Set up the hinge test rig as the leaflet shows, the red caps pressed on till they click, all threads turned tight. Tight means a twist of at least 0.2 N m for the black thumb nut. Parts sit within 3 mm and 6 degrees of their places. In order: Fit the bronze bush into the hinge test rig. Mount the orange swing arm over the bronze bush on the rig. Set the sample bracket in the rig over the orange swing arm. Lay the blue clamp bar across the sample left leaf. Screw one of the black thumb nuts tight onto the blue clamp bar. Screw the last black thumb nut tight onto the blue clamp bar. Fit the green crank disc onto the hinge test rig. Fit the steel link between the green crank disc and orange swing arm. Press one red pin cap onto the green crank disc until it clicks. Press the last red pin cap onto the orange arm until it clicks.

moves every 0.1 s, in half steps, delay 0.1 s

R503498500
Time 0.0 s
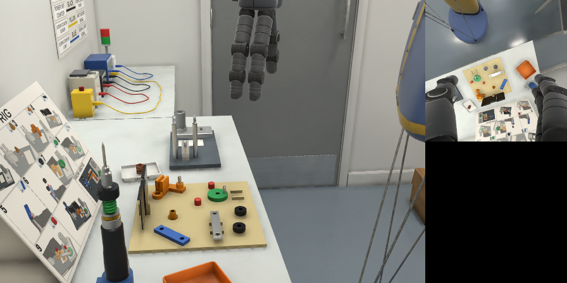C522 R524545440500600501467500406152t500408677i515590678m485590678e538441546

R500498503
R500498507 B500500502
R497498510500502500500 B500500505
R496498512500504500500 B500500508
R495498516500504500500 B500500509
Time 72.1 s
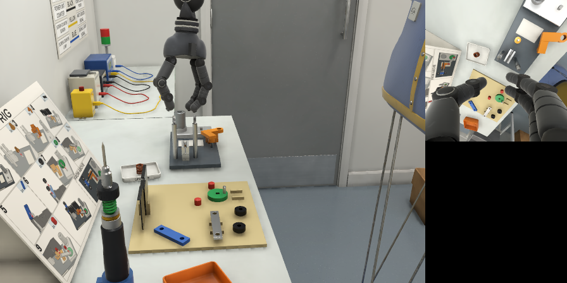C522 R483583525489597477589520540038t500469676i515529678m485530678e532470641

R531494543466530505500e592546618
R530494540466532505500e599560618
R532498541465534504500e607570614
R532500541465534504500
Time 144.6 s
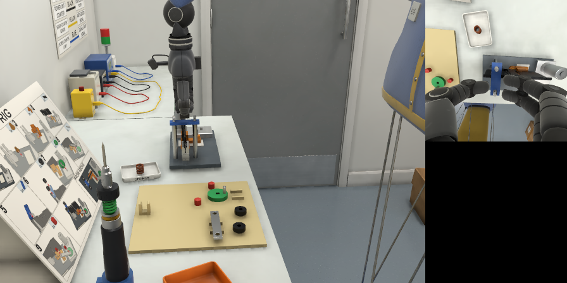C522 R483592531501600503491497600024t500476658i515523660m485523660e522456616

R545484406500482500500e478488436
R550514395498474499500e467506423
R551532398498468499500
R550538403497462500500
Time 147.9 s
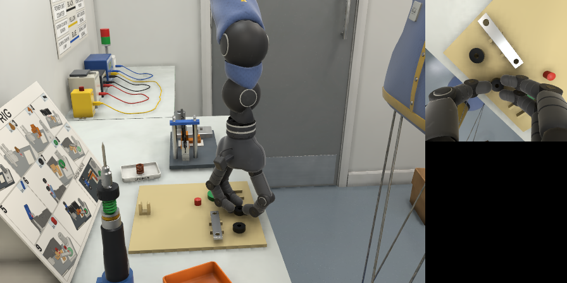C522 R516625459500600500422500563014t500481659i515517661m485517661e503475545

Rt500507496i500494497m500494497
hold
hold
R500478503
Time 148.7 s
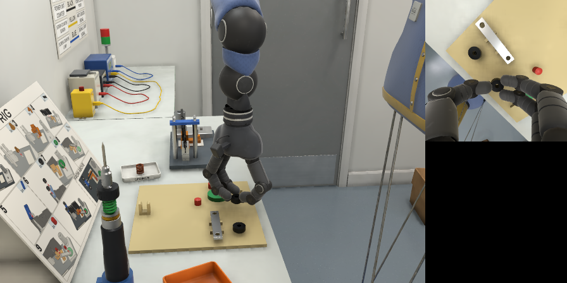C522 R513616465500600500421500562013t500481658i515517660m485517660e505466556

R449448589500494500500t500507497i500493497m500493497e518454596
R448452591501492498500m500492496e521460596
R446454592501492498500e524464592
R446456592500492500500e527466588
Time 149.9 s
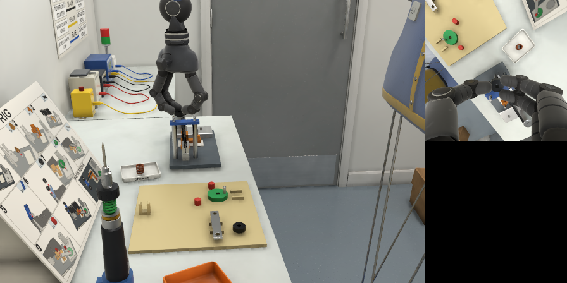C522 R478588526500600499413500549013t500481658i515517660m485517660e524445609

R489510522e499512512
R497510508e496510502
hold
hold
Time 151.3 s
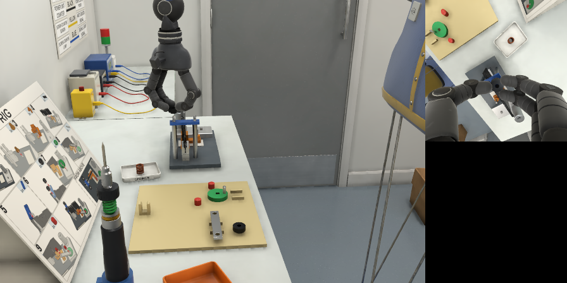C522 R475590530500600500413500549013t500481658i515517660m485517660e524446610

R501504498
R503506500
R503504500
R501502498t500507498i500492496
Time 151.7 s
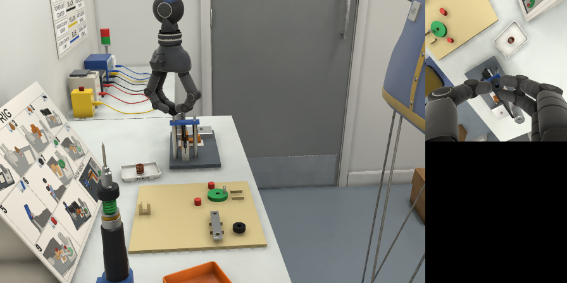C522 R475591530500600500413500549013t500481658i515517660m485517660e523447610

R498500499
R500500497
R504500495
R505500496
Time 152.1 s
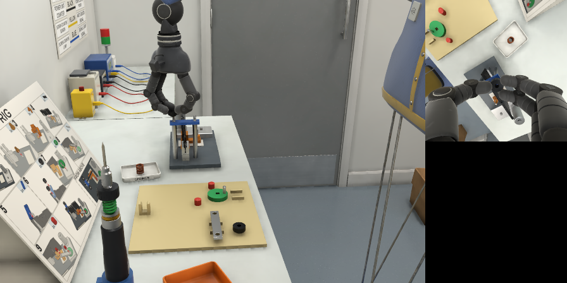C522 R475592530500600500413500549013t500481659i515517660m485517660e523447610

R507500498
R506500499
R502498501
hold
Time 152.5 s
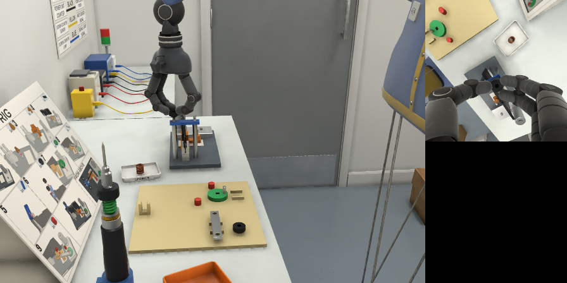C522 R475592530500600500413500549013t500481659i515517660m485517660e523447610

hold
R501500498
R502504497
R502506497
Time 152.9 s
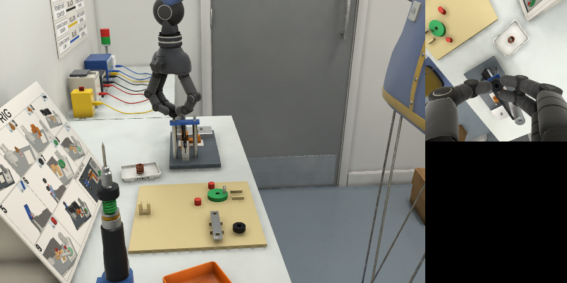C522 R475593531500600500413500549013t500481659i515517660m485517660e523448610

R502506497
R501504498
R501504498
hold
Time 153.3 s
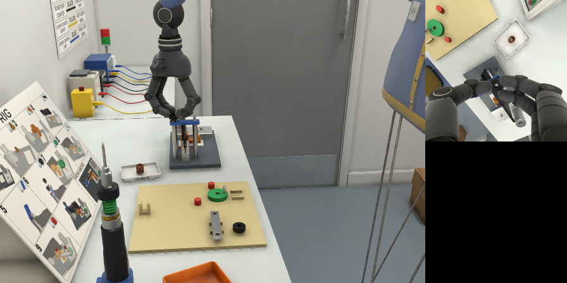C522 R475594531500600500413500549012t500481659i515516660m485516660e522449610

hold
R501502498500540500500
R500502497500582500500e494530518
R500502497500594500500i500494497
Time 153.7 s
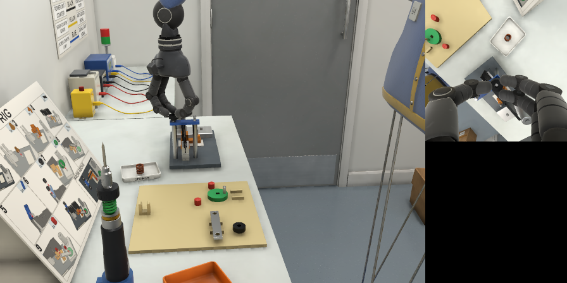C522 R475594530500600500425500566012t500481659i515516660m485516660e522450611

R500502497500596500500t500506498
R500502497500598500500m500493497e492534517
R500502497500598500500
R498502496500598500500
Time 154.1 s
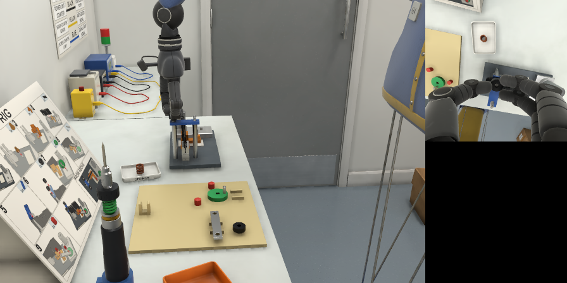C522 R475594530500600499487501599012t500481659i515516660m485516660e521456615

R497502498501598498500e493532512
R497502498503596500500
R497502498503598500500
R497502500500596500500e496532515
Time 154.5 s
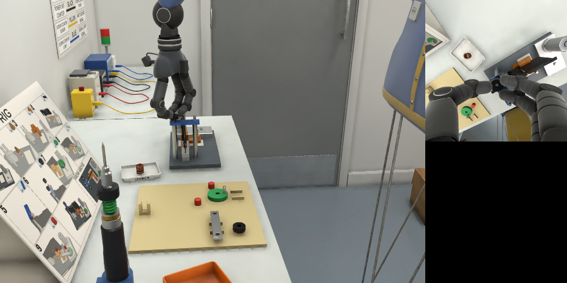C522 R475594530500600500557500582012t500481659i515516660m485517660e520462617

R497502500500598500500
R497502500500598500500
R497502500500596500500e497528510
R497502500501596498500
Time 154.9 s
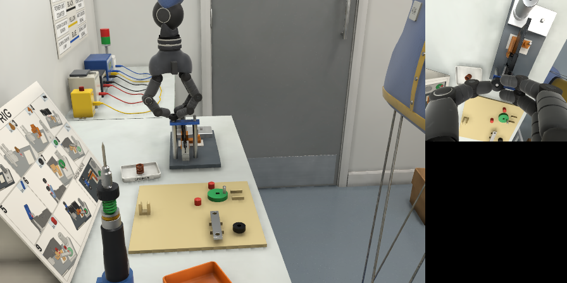C522 R474594531500600499599500514012t500482659i515517660m485517660e520469621

R497502500501598498500
R497502500500598500500e497528510
R500502500500598500500
R500502500500598500500
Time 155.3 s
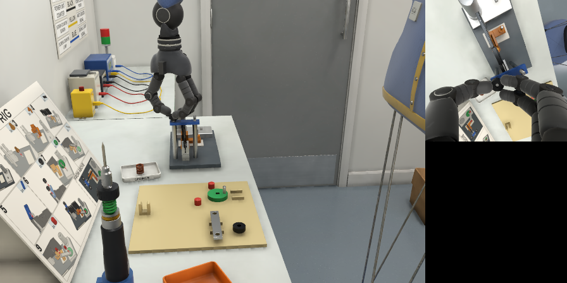C522 R475594531500600500588500452012t500482659i515517660m485517661e519472623

R500502500501596498500e498522509
R500502500501598498500
R498502499501598498500
R498502499500596500500e498526509
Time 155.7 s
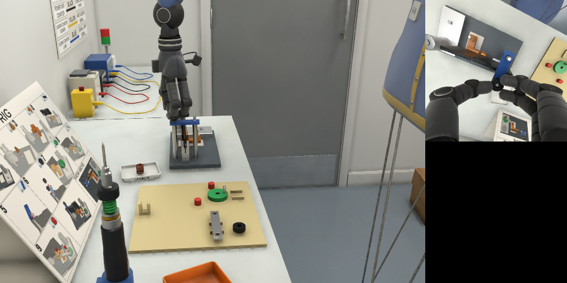C522 R475594531500600500524500403012t500482659i515517660m485517660e519478625

R498502499500598500500
R498502499500596500500e498524503
R498502499500596500500
R498502499500598500500e500522507
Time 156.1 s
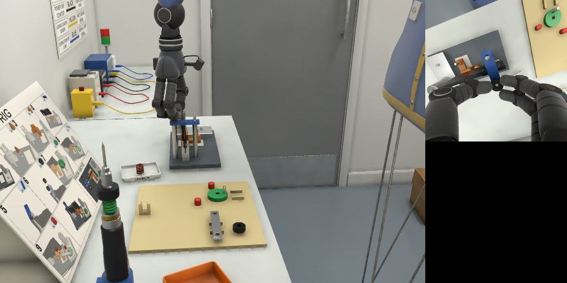C522 R475594531500600500462500408012t500481659i515516660m485516660e519481626

R498502499498598499500
R498502499498598499500t500503499i500496498m500496498
R498502499501596498500t500501500i500499500m500499500e498522503
R498502499501594498500t500499500i500502500m500502500
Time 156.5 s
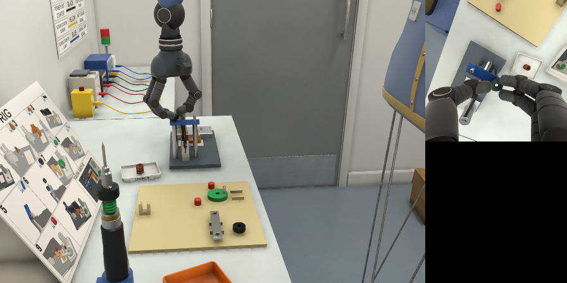C522 R475594531500600500406500465012t500480659i515515660m485516660e518486626

R500502497500564500500t500498500i500503500m500503500
R500500500499528502500t500497500i500505500m500505500
Rt500497500i500504500m500504500
Rt500497500i500503500m500503500
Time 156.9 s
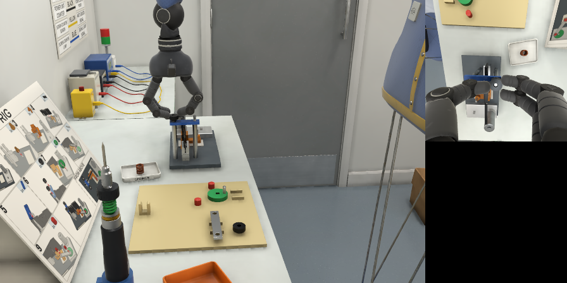C522 R475595531500600500400500494019t500477659i515519660m485520660e518488627

R502498497500496500500
R504498498500466500500i500501500m500501500e502492501
R503498500502430501500t500501500i500501500
R501496498500410503500
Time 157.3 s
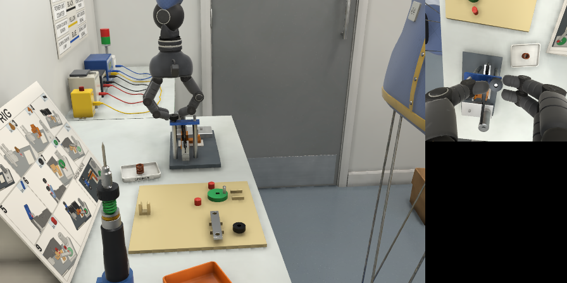C522 R475595531500600500405500467023t500476658i515521660m485521660e518487627

R501496498500404500500e501486498
R502498501500406500500
R501498498499406502500e503484500
R501496498499404502500
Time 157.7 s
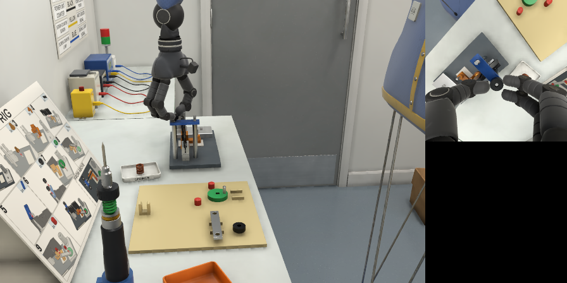C522 R475595531500600499451499413022t500477658i515522660m485521660e519483626

R501496498502404501500
R501498498502404501500e499486492
R500498497500406500500
R500496497499406502500e502482497
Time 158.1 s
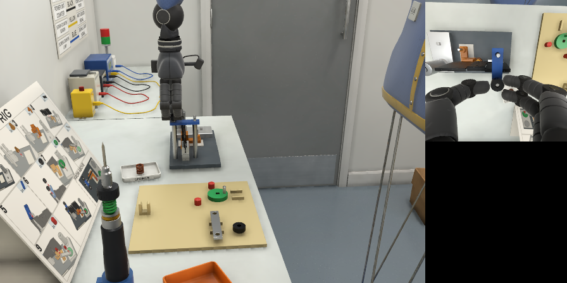C522 R474595531500600500522500403022t500477658i515522660m485521660e519479625

R501498498499404502500
R501496498500406500500
R501496498502404501500e500480490
R501498496500406503500
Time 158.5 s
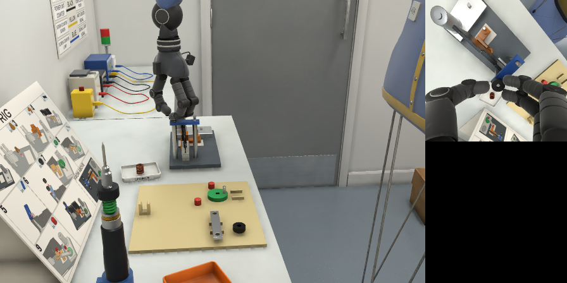C522 R474595531500600500577499436022t500477658i515522660m485521660e519476624

R501498496499406502500e502480491
R502496497500406500500
R502496497500404500500
R502498497499406502500e502482491
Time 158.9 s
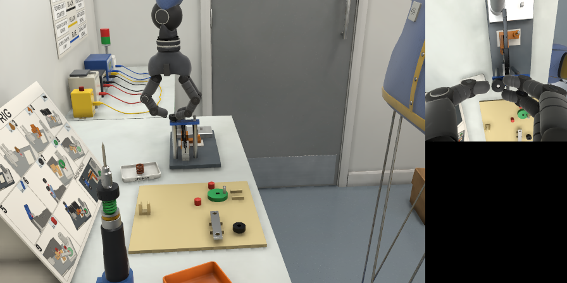C522 R474595531500600500600500503022t500477658i515522660m485521660e519470621

R502498497499404502500
R504496495499406502500
R502496497499406502500e501480488
R504496498500406503500
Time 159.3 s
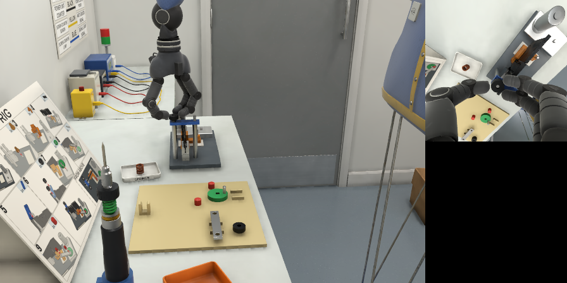C522 R474595530500600500566500575022t500477658i515522660m485521660e520464618

R504498498500404503500
R504498498500406500500e502478487
R504498498500404500500
R504496498500406500500
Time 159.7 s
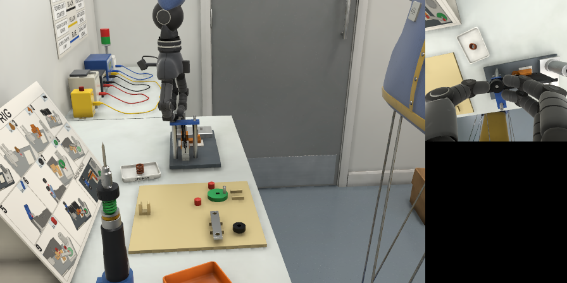C522 R475595530500600500508500600022t500477658i515522660m485521660e520459616

R504496498499406502500e502478487
R503498500499406502500t500504500i500496500m500495500
R504496498499404502500t500505500i500495500
R504496498500404500500t500501500i500495500m500495500e503476482
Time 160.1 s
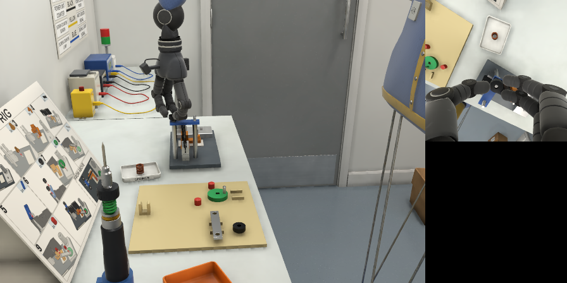C522 R475595530500600499432500573017t500479659i515519660m485518660e521452612

R504498501500430500500t500498500i500495500m500495500
R501498498500470500500t500500499i500499499m500499499
Rt500503498i500499498m500498498
Rt500504498
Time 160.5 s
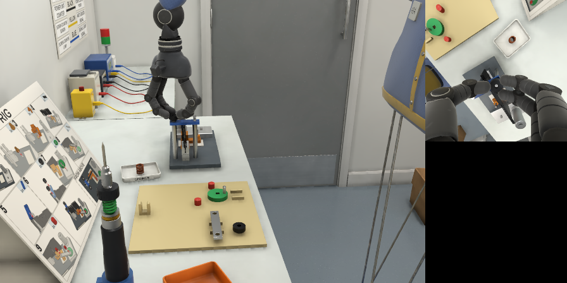C522 R475595531500600500412500548015t500479658i515516660m485516660e522449610

Rt500505499i500497499m500497499
R501496498500526500500m500496499
R501496498500566500500
R500496497500590500500t500504498e495528516
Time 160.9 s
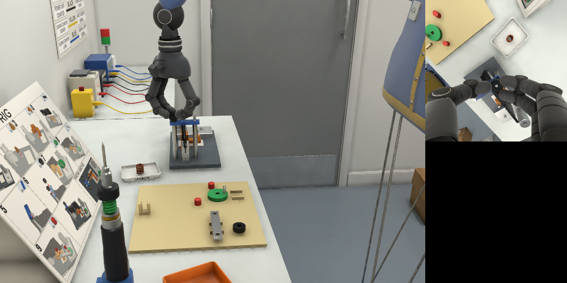C522 R475595530500600500426500567013t500480658i515516660m485516660e521452612

R500498497500596500500t500505498i500496498m500495497
R500498497501596498500m500494497
R500496497501594498500i500496498
R500496497501596498500e494528511
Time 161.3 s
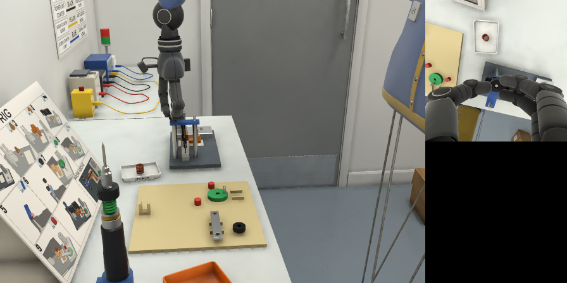C522 R475595530500600499480501598013t500481658i515516660m485516661e521456615

R500498497502596501500
R497496498502596501500
R497496498500596500500e496528512
R498498499500596500500
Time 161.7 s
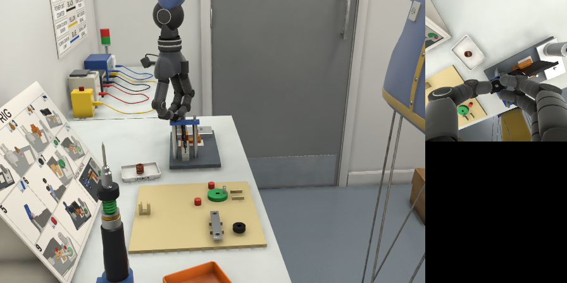C522 R474595531500600500559500581012t500481658i515516660m485517661e520463618

R498498499501594498500
R498498499501596498500e494528511
R498498499500596500500
R498498499500594500500
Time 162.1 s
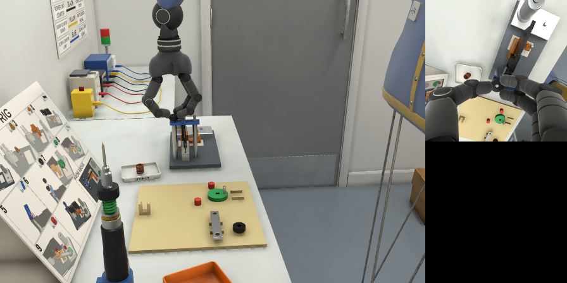C522 R474595531500600500598500520012t500482658i515516660m485518661e519469621

R498498499501594498500i500495497m500492495e497524508
R498498499501596498500
R498498499500596500500m500491495
R498498499500596500500i500494497e498526509
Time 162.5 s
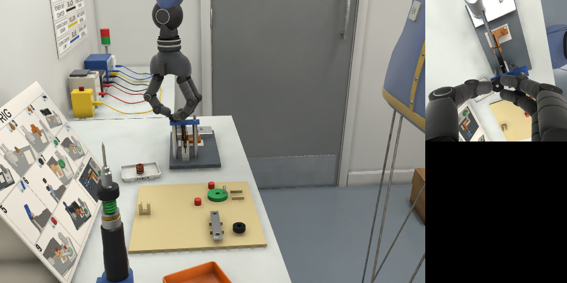C522 R475595531500600500586500449012t500482658i515517660m485518661e519474624

R498498499500594500500
R500496497500596500500e500518507
R498496499501598498500i500495497
R498498499501596498500i500494497
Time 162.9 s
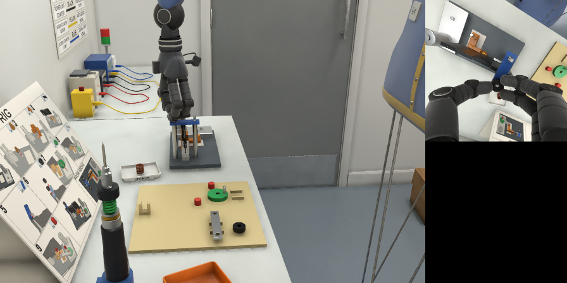C522 R475595531500600500531500405012t500482658i515517660m485518661e519478625

R498496499500596500500i500495497e500524510
R498496499500596500500
R498498499500594500500e499518504
R498498499500594500500
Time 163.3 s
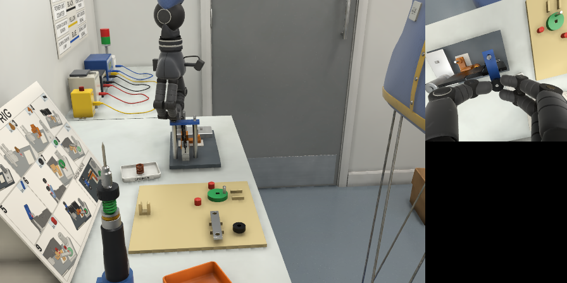C522 R475595531500600500460500409012t500481658i515517660m485517661e519482626

R498498499500596500500
R498498499500598500500t500503499m500494497e500522507
R498498499500594500500t500502500i500498499m500498499
R500498497500590497500t500501500i500501500m500501500
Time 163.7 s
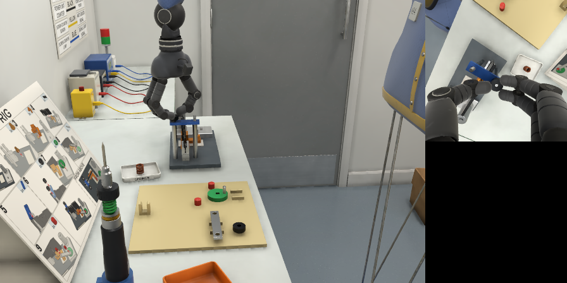C522 R475595531499600500413500451013t500480658i515516660m485515660e518485627

R501498498498578499500t500499499i500503500m500503500e502498501
R501498498500544500500t500497499i500504500m500505500
Rt500497500i500504500m500505500
Ri500503500m500504500
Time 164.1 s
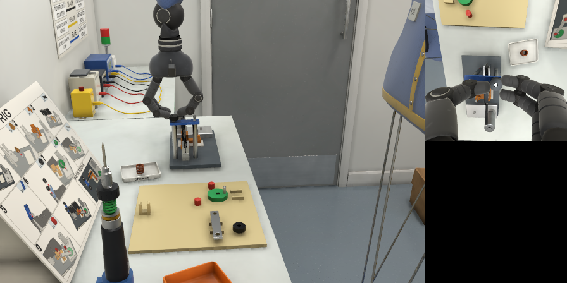C522 R475595531500600500400500495019t500478658i515519660m485519660e518486627

hold
R501498498500488500500
R501498498500452500500
R503498500500418503500e501486496
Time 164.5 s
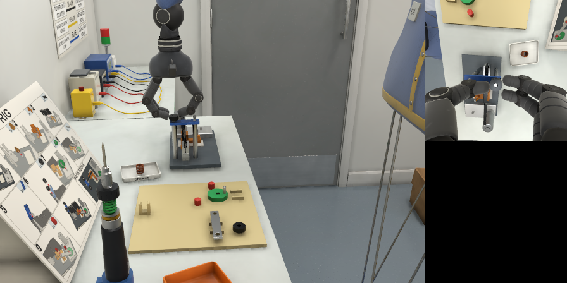C522 R475595531500600500401500486022t500477658i515521660m485521660e518486626

R503498500500406503500
R501496498499404502500
R500498500500404500500e501486496
R500498500500404500500
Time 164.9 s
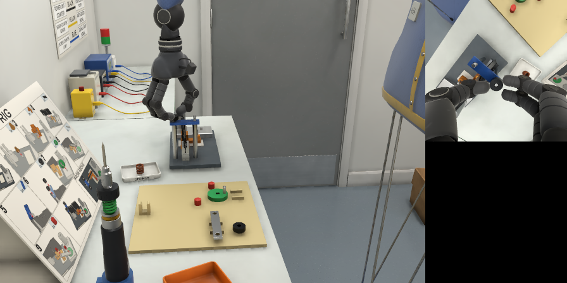C522 R475595531500600500443500418022t500477658i515521660m485521660e519481626

R501496498500406500500e501484496
R501496498500406503500
R501498498500404503500e502478494
R501498498500404500500
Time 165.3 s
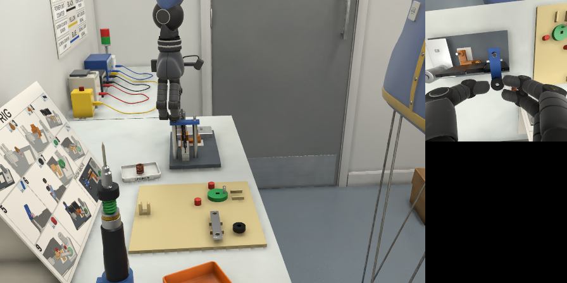C522 R475595531500600500502500400022t500477658i515521660m485521660e519478625

R500496497500404500500
R501498496499404502500e500484493
R502498497499406502500
R501496498500406503500
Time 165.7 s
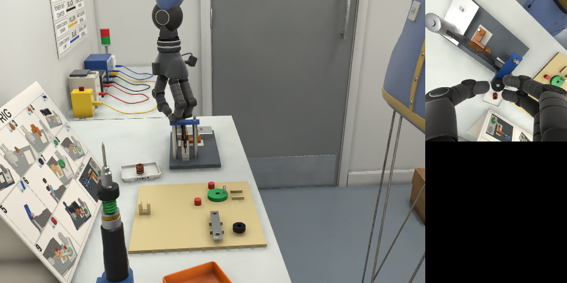C522 R474595531500600499575499434022t500477658i515521660m485521660e519472623

R501498498502404501500e500480487
R502496497500404500500
R502496494499404502500e501478488
R502498497499404502500
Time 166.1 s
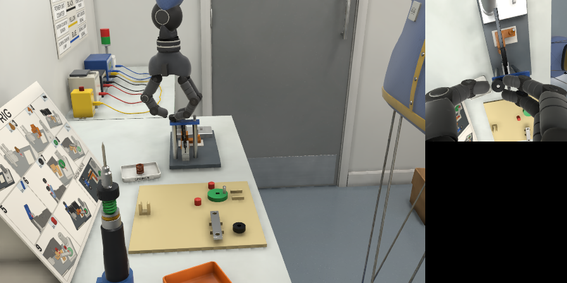C522 R474595531500600500600500501022t500477658i515521660m485522660e519467620

R502496497500406500500
R502496497502406501500e501478486
R502498497499406502500
R504496495499406502500e503478490
